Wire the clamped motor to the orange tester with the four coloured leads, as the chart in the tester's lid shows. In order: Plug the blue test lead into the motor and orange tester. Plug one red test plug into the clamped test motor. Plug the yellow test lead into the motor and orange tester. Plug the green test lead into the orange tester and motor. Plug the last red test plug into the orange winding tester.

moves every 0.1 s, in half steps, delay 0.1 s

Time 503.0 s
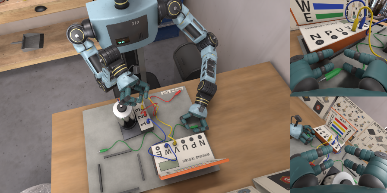C562 R488653319556548433448457426023t519481609i519520609m481519609r481481609e436697376 L539703309460536416409492540020t519518609i519482609m481482609r481518609e574688431

R456492424526466515500 L487498544503504495500
R453500429528466514500 L486500546506510490500
R449510436530470516500e462440433 L486502538513516483500
R446518441533472517500e440440434 L488504527515522476500t500502500i500499500m500498500r500502500
R441526448533474519500e424440437 L489500515519526473500
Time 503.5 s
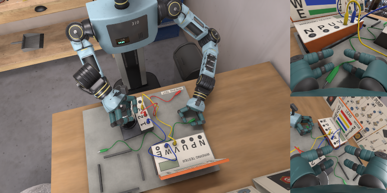C562 R479654304563567460474470408023t519481609i519520609m481519609r481481609e430684360 L537704318457544421411497546020t519518609i519482609m481482609r481518609e577685436

R438530454533474521500e420440446 L492494508520526471500
R436538463532476524500e416442455 L491484504520526471500i500499500
R434546470530478526500e412444465 L492474502520526471500
R434554478527478529500e416446474 L492470502520526473500
R435560484524476532500e426446480 L495470503520526473500
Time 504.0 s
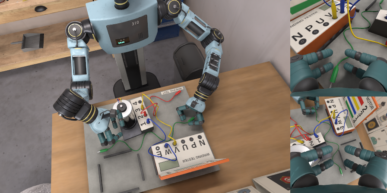C562 R465663296553584489496490401023t519481609i519520609m481519609r481481609e413671350 L535701319455563437422507563023t519520609i519481609m481480609r481520609e578679427

R436566490518476535500e440454487 L497478505520526471500
R439572491514476536500e453464492 L499486504520526471500
R443578494508474535500e464476496 L501492506520526471500
R450582495502472536500e469482499 L501496506520526471500
R456586496496470536500e469486501 L501498506520524471500
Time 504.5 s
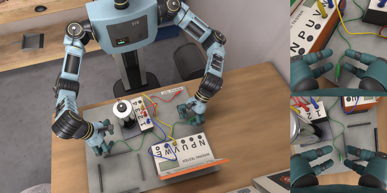C562 R454678294532594505514500401023t519481609i519520609m481519609r481481609e403665349 L535699320459579455437511577023t519520609i519480609m481480609r481520609e577674418

R462586494491470535500e472488502 L501500506518524471500
R468582493491472531500e478492503 L503500505518524471500
R476576493490474527500e488500503 L503502505520526471500
R485560495492480518500e496504501 L504502507520526471500
R491542496494486512500 L504502507520526471500
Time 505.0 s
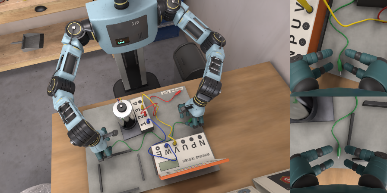C562 R446697292507600503536500407023t519481609i519520609m481519609r481481609e397664349 L536700321472593476456510589023t519520609i519480609m481480609r481520609e571666407

R496522499 L504500509520524471500
L504500507518524471500
L506500507518524471500
R500498502500500500500 L506500507517524474500
L504500507514518478500
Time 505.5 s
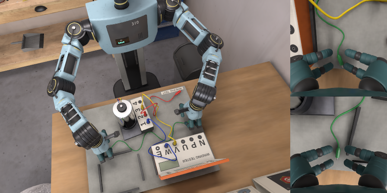C562 R445700291505600502538500408023t519481609i519520609m481519609r481481609e397664349 L537701323489599493475504597023t519520609i519480609m481480609r481520609e565660399

L503500505511512483500
hold
L501500504503504495500
hold
hold
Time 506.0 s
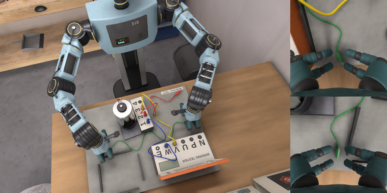C562 R445700291505600502538500408023t519481609i519520609m481519609r481481609e397664349 L538701323496600499481500598023t519520609i519480609m481480609r481520609e563659396

L500498502
hold
hold
R501498504
hold
hold
R501498504
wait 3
R498506502500496500500t500501499i500498499m500498499r500502499 L500500502500494500500t500499499i500502499m500502499r500498499
R497514505500494500500t500503498i500496498m500496498r500504498 L500502502500488500500t500497498i500505497m500505497r500496498
R497530505500494500500t500501500i500499500m500499500r500501500 L500506502500478500500t500499499i500502499m500502499r500499499
